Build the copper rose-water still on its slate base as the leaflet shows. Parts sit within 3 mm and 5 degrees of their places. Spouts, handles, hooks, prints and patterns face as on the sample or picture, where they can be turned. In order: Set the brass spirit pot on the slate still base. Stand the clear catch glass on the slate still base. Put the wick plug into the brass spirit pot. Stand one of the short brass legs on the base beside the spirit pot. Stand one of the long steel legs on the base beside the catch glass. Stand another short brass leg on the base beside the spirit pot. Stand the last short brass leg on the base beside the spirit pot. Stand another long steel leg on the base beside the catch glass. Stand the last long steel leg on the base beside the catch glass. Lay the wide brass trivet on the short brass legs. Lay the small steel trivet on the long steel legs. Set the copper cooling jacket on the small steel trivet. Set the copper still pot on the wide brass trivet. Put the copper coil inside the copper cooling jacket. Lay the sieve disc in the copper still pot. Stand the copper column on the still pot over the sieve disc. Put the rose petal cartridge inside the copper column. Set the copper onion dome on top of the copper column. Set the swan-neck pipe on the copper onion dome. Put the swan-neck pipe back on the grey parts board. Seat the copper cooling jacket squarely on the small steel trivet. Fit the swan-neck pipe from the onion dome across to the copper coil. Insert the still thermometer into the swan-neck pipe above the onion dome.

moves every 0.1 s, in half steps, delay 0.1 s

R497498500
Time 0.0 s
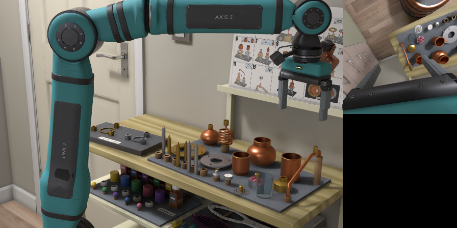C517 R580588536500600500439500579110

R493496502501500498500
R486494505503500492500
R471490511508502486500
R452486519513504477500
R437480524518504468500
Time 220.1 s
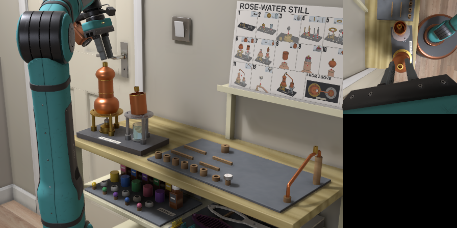C517 R447577661528595486454500411027

R598492402512520496500
R602500399514528497500
R602504399519534496500
R603508399519540497500
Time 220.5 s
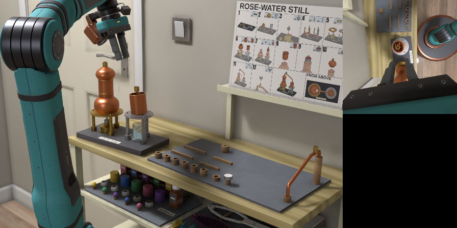C517 R461575648527596488447505415027

R603510400521542495500
R602514400522544495500
R602516401523546495500
R598518403523546496500
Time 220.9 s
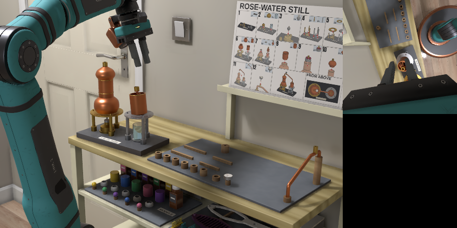C517 R480577629526596494428515433027

R597518406521544496500
R593518409521542498500
R593520411520542498496
R593522411521542499500
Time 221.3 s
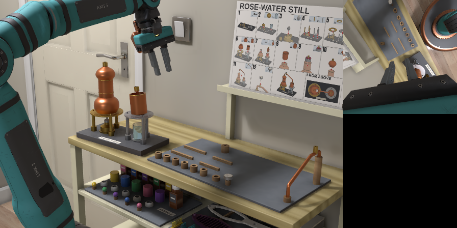C517 R497581614526597500413523456027

R593522411520542500500
R593524410521542501500
R594526408520542502500
R597528406520544502500
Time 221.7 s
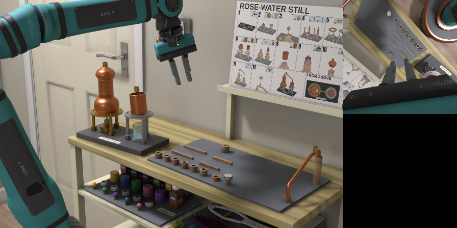C517 R512584599525597505405526480023

R600532405520546503500
R601534405520546503500
R601536403520546506500
R601538404521546506500
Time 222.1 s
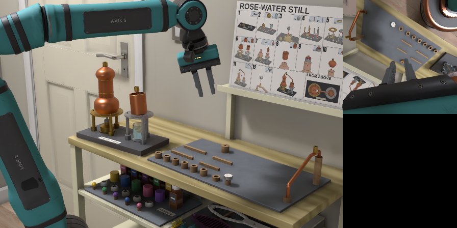C517 R528590584525596511403524508023

R601542404521546507500
R601544403522546507500
R598546403521546508500
R598550405520546507500
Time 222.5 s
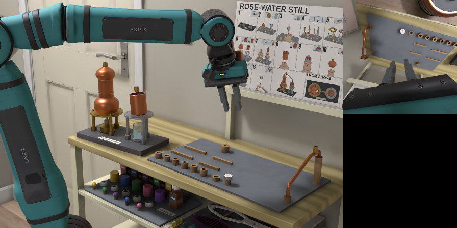C517 R545596569524596516408517535023

R596554407519544509500
R594560410518540508500
R591568411514534507500
R585576416512526506500
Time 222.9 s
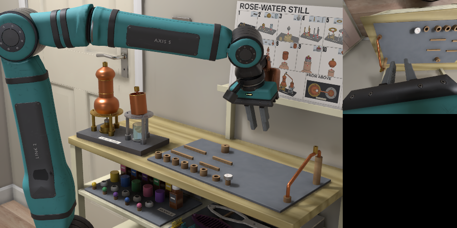C517 R561605553524595522419507558023

R573580428508518504500
R557580443504512502500
R537574464501508501500
R521562478
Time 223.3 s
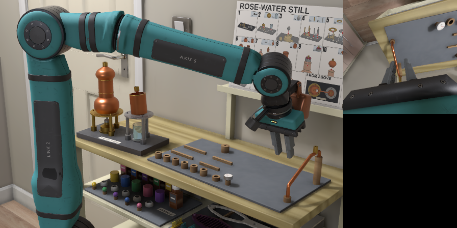C517 R574618541524594525427500568023

R507544490500502500500
R501528496
hold
hold
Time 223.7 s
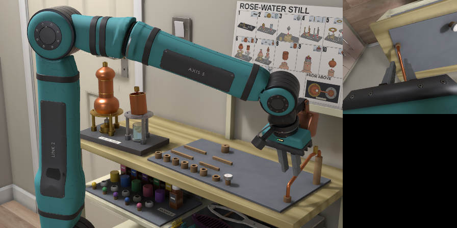C517 R577627538524594524428500570023

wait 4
R497498503
hold
hold
R496496501
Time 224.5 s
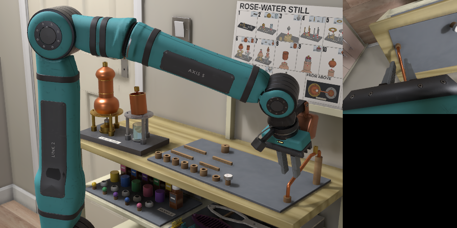C517 R577628538524594524428500570023

hold
hold
hold
R497510500
R497526500
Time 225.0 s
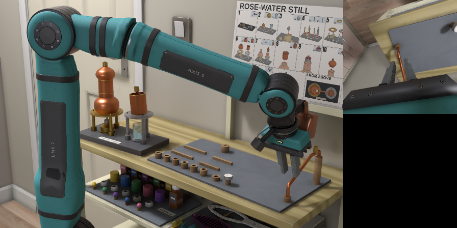C517 R577628538524594524428500570023

R497542500
R497550500
R499544501
R499536501
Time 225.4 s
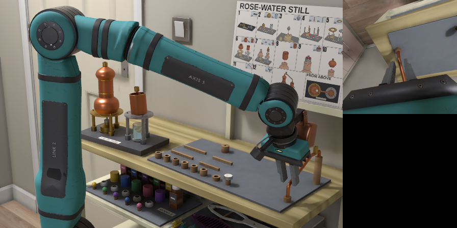C517 R577635538524594524428500570023

hold
R497508500
hold
R497498500500500500477
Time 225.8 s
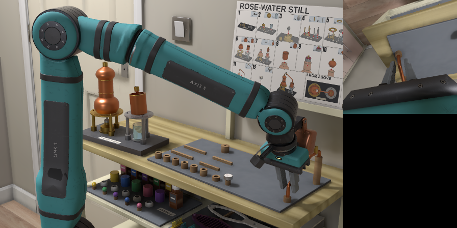C517 R577639538524594524428500570023

hold
hold
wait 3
R497488500
R497476500
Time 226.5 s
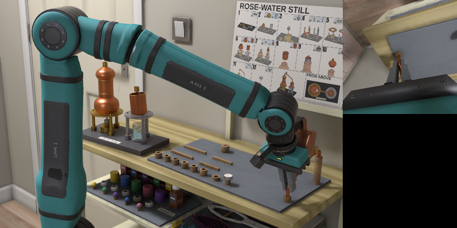C517 R577639538524594524428500570008

R496458501
R491442506
R480420520500496500500
R463406536497490500500
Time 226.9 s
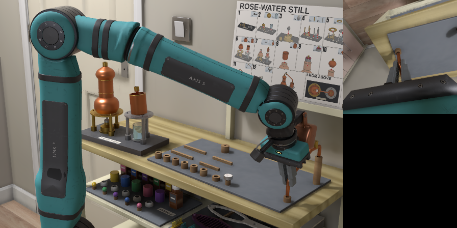C517 R576634539524594524428500570008

R444400554497480500500
R428406570494474500500
R420418579494466502500
R416430581493460503500
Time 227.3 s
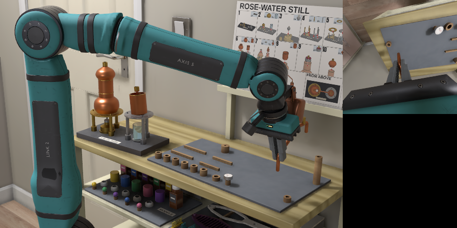C517 R569619546521595524422501563008

R416440582492456503500
R415446582493454504500
R415452582495454503500
R415454582495452504500
